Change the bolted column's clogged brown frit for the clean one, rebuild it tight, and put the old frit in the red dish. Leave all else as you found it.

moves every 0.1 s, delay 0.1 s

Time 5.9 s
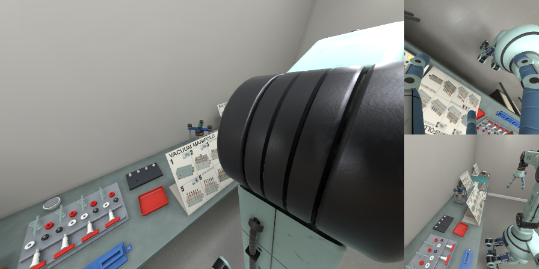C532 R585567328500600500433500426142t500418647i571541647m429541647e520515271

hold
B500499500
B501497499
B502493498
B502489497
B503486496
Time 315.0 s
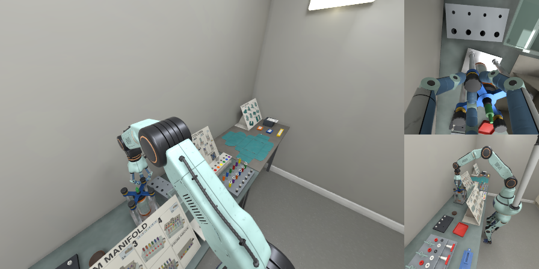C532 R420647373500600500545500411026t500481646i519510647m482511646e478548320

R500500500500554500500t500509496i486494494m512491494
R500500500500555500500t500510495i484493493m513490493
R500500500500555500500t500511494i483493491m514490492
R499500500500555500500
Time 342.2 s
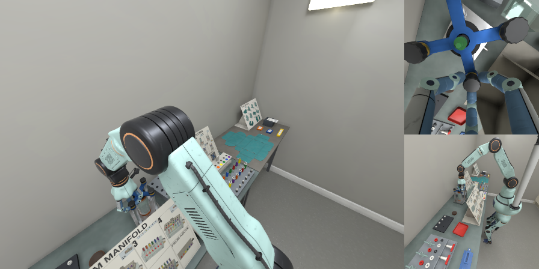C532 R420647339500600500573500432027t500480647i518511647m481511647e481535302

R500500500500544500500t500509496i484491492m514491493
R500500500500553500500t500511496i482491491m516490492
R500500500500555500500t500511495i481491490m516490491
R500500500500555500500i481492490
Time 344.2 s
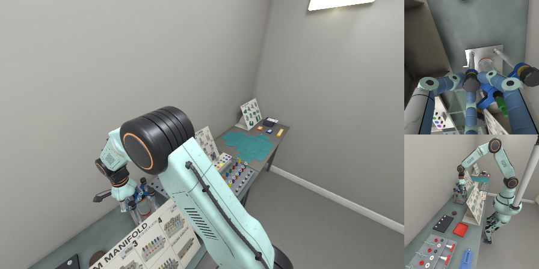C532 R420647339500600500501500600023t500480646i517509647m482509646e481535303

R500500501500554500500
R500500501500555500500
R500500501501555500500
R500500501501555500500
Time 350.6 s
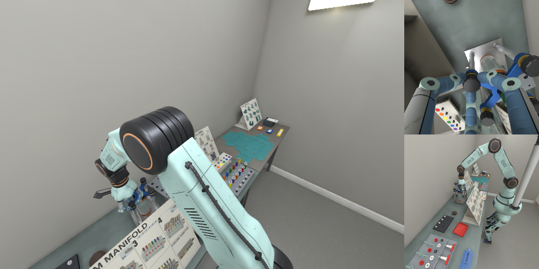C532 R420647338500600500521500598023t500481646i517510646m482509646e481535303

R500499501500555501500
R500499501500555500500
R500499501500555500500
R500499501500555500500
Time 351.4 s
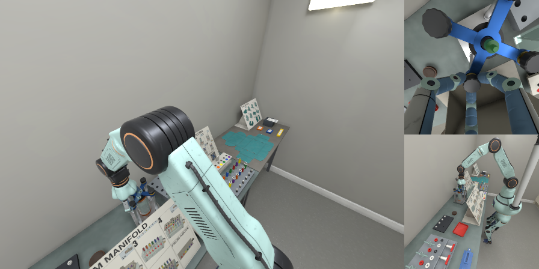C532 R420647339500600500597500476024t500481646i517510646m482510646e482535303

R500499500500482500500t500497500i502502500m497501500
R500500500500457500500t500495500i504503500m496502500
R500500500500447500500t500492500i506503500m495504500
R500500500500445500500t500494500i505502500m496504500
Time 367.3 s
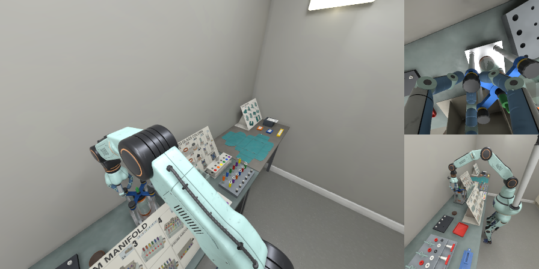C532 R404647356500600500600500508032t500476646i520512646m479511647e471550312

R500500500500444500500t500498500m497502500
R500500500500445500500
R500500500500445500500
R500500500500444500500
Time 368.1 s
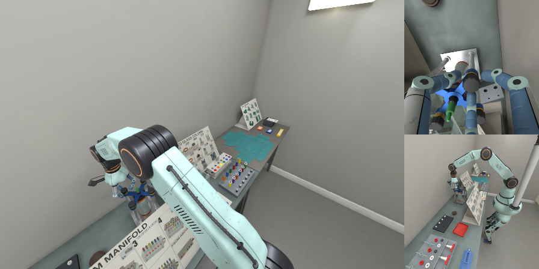C532 R403647356500600500482500598039t500473646i523514646m476514647e471550312

R500500500500445500500
R500500500500445500500
R500500500500445500500
R500500500500444500500
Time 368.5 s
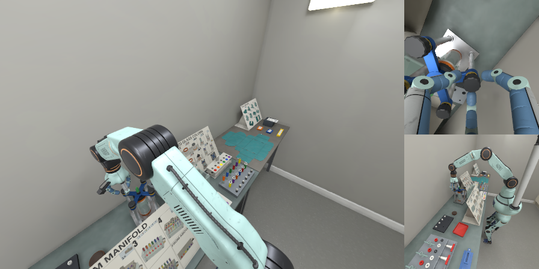C532 R403647356500600500415500552039t500473646i523514646m476514647e471550312

R500500500500445500500
R500500500500446500500
R500501500500445500500
R500501500500445500500
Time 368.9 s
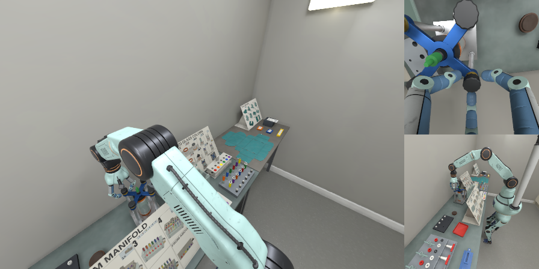C532 R403647356500600500404500472039t500473646i523514646m476514647e471550312

R500500500500444500500
R500499500501445500500
R500500500501445500500
R500500500500445500500
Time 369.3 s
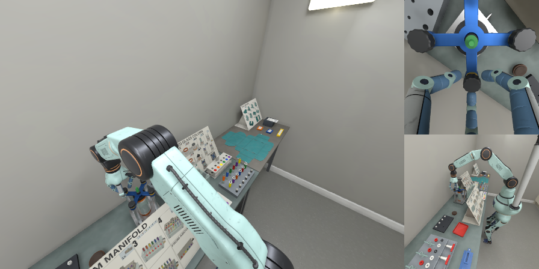C532 R404647356500600500457500410039t500473646i523514646m476514647e471550312

R499500500500445500500
R500500500500445500500t500505500i497498500m505497499
R500500500500445500500
R500500500500449500500m505497500
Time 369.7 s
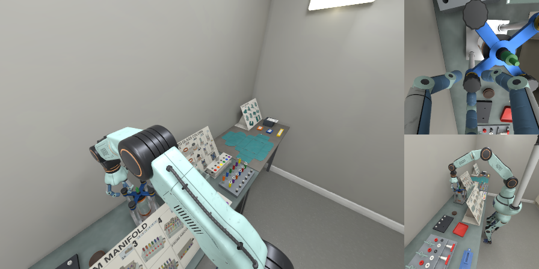C532 R403647356500600500538500408035t500475646i522513646m477513647e470550312

R500500500500468500500t500505500i497498500m504498500
Rt500505500i497498500m504498500
Ri497498500m504498500
R500500500500500500500t500499500i496498501m500501500
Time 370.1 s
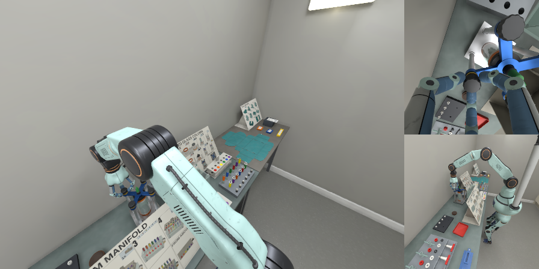C532 R403647356500600500570500429026t500480647i519511646m481511647e470550312

Rt500503499i497498499m504498498
R500501500500504500500t500509496i491495495m511494494
R500501500500523500500t500511496i489494494m513493494
R500500500500544500500t500510496
R500500500500553500500m511492495
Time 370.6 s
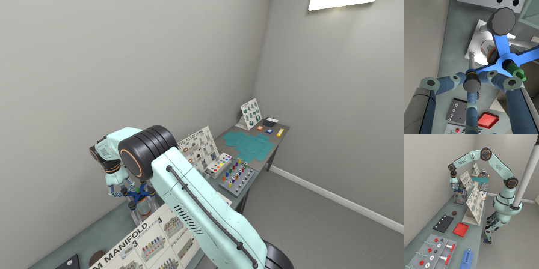C532 R403647356500600500551500414024t500481646i518510646m483511646e470550312

R500500500500554500500t500510495i488494494m512491494
R500500499500554500500t500511495i486493493m513490493
R500500499500555500500t500513494i484493492m515489492
R500500500500555500500
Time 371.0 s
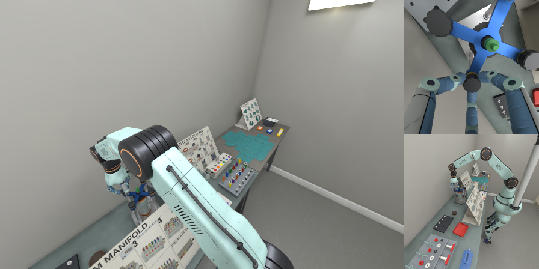C532 R403647356500600500462500407024t500481646i518510646m483510646e470550312

R500500500500555500500
R500500500500555500500
R500500500500554500500
R499500500499555500500
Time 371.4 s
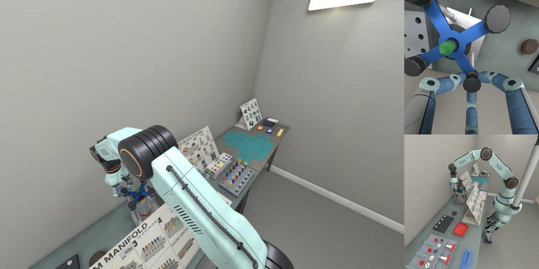C532 R404647356500600500410500456023t500481646i518510646m483510646e470550312

R499500500499555500500
R499500500500554500500
R499500500500554500500
R499500500500555500500
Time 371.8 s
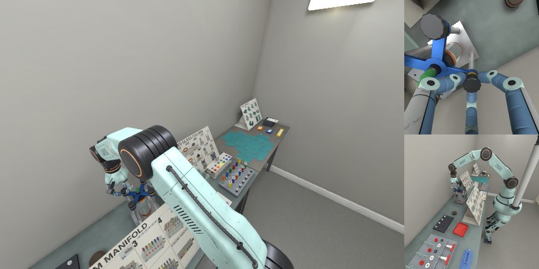C532 R403647356500600500407500536023t500481646i518510646m483510646e470550312

R499500500500555500500
R499500500500555500500
R499500500500555500500
R500500501500555500500
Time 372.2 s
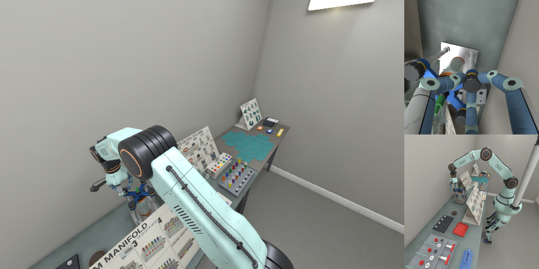C532 R403647355500600500474500596023t500481646i518510646m483510646e470550312

R500500501501555500500
R500500501501555500500
R500500501500555500500
R500500501500555501500
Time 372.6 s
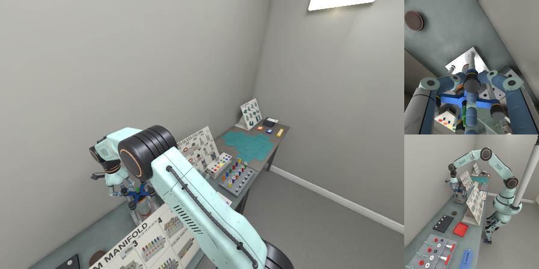C532 R403647356500600500545500589023t500481646i518510646m483510646e470550312

R500500501500554500500
R500500501500554500500
R500500500500555500500
R500500500500556500500
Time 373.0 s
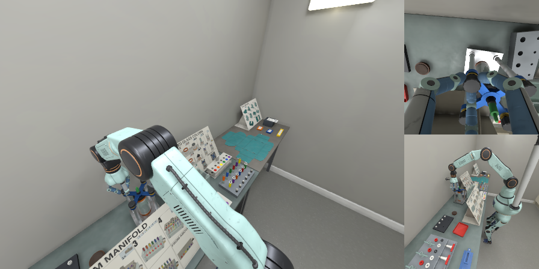C532 R403647356500600500596500528023t500481646i518510646m483510646e470550312

R500500500500552500500t500510496i489495495m511492494
R500500500501534500500t500503499i496498499m504497499
Rt500499500i501500500m499500500
R500500500500482500500t500497500i503502500m497501500
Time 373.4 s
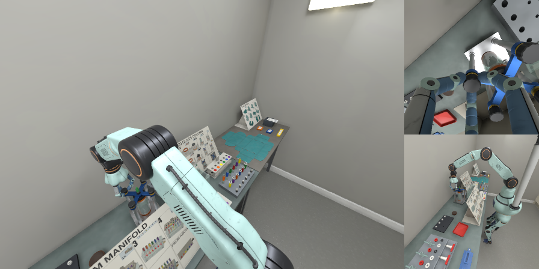C532 R403647356500600500594501467025t500480647i518510646m482510647e470550312

R500500500500457500500t500495500i504503500m496502500
R500500500500447500500t500493500i506503500m495504500
R500500500500445500500i504502500
R500500500500444500500t500497500i502501500
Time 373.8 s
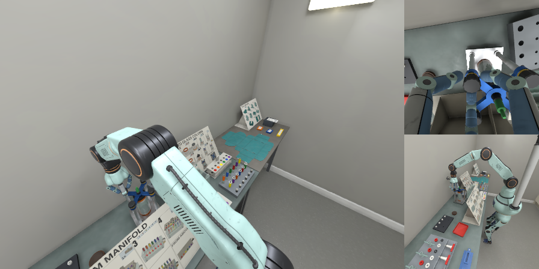C532 R403647355500600500596500528036t500474647i523513646m478513647e470550312

R500500500500445500500
R500500500500445500500
R500500500500445500500
R500500500500445500500
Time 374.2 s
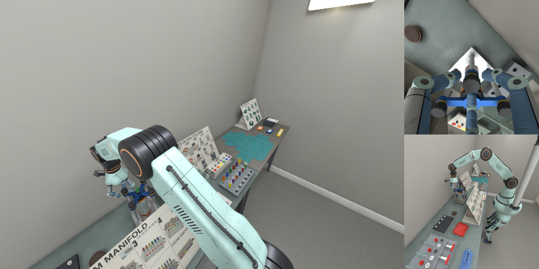C532 R403647355500600500543500590039t500472647i524514646m476514647e470550312

R500500500500445500500
R500500500500445500500
R500500500500445500500
R500500500500445500500
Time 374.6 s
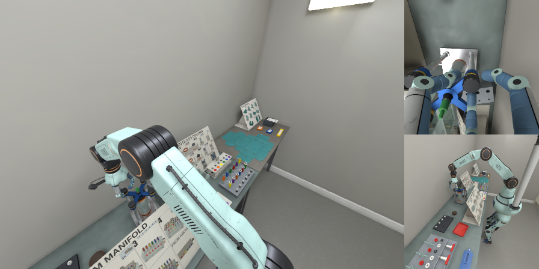C532 R403647355500600500462500592039t500472647i524514646m476514647e470550312

R500500500500444500500
R500500500500445500500
R500500500500445500500
R500500500500445500500
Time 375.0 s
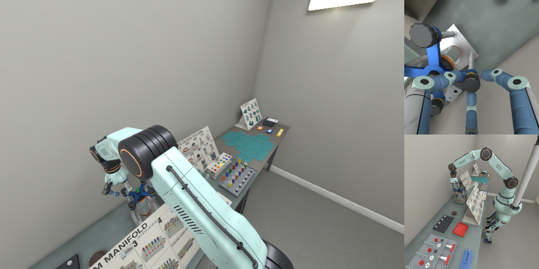C532 R403647355500600500403500523039t500472647i524514646m476514647e470550312

R500500500500445500500
R500500500500445500500
R500500500500444500500
R500500500500444500500
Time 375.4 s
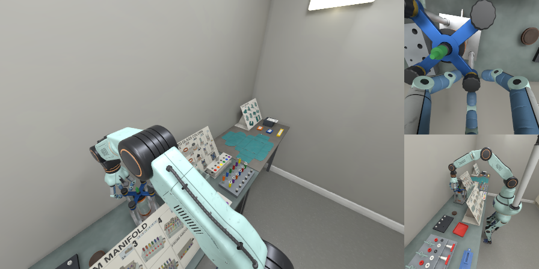C532 R403647355500600500412500452039t500472647i524514646m476514647e470550312

R500500500500445500500
R500500500500445500500
R500500500500445500500
R500500500500445500500
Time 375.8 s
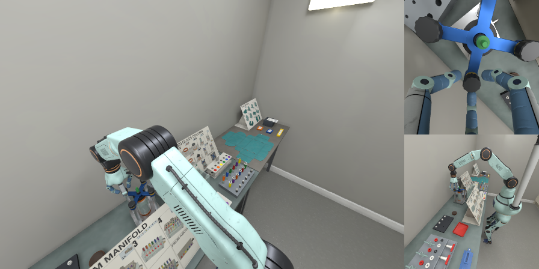C532 R403647355500600500477500403039t500472647i524514646m476514647e470550312

R500500500500445500500t500505500i496498500m505497500
R500500500500445501500
R500500500500449501500t500505500
R500500500500468500500t500505500i496498500m505497500
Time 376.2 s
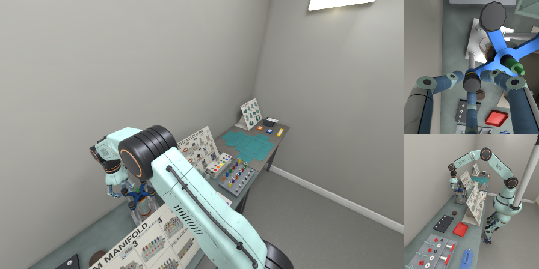C532 R403647355500600500556500417032t500476647i521512646m479512647e470550312

R500500500t500505500i496498500m505497500
Rt500505500m505497500
Rt500503499i498499499m503498498
R501500500500504500500t500507496i492495496m510494495
